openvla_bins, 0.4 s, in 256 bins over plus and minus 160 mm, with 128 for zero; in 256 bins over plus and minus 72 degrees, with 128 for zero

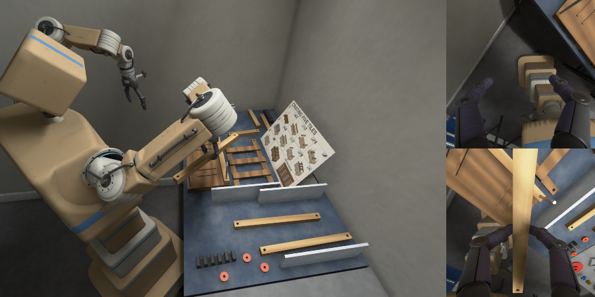R -58 28 875, -2 74 67, 75 45 -48, 19, tips 0 -18 146, 0 18 146. L -429 -226 1018, -2 74 67, 80 42 -44, 100, tips 0 59 146, 0 -58 147. Base. Camera 821, 2 -74 -68

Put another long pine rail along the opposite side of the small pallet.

68 83 176 129 88 91 9 128 128 128 128 128 128 128 128 128 128 128 128 202 128 128 128 128 128 128 128 128 128
